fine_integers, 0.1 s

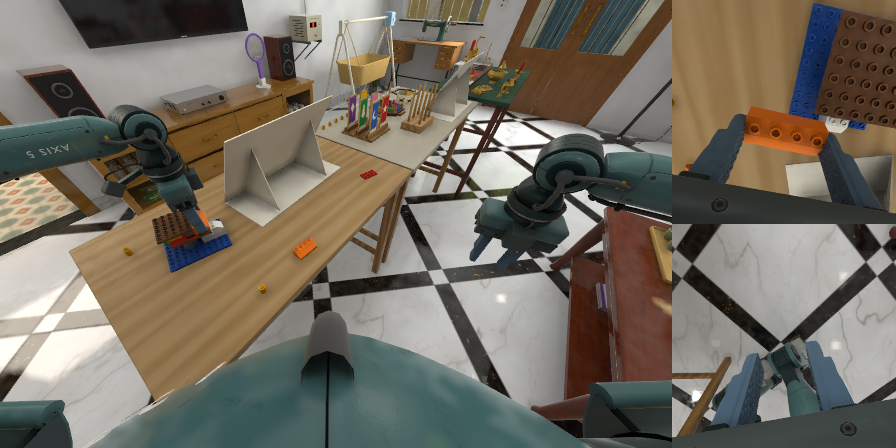R 358 -307 145, 0 0 -100, -45 -89 0, 39. L 489 310 144, 1 -1 -100, 85 53 0, 63. Base. Head -1 46. Camera 110 -2 508, 69 -2 -72, -3 -100 0
35782,-30726,14546,30548,-7232,-70,3856,48869,31027,14412,15111,27411,-62,6257,0,0,0,-258,8037

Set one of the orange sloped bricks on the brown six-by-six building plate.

35791,-30729,14528,30545,-7231,-72,3856,51252,35706,15038,14827,27603,86,5260,9,4,3,-258,8036
